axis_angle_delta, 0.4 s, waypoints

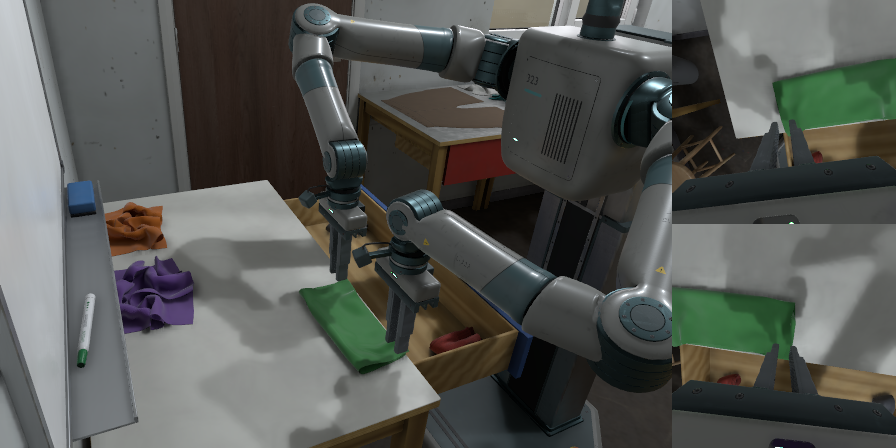R 528 -99 828, 0 0 -100, 1 -100 0, 20. L 525 138 827, 0 0 -100, 0 -100 0, 20. Base. Camera 961 721 1469, -40 -77 -49, -90 43 5

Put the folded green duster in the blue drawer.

right position: 1.8 0.9 -0.1; rotation: -0.73 -0.65 -0.21 0.1; gripper: 5.0
left position: 1.6 -1.3 -0.2; rotation: -0.02 -0.99 -0.17 0.1; gripper: 5.0
base: -0.1 0.0 0.0
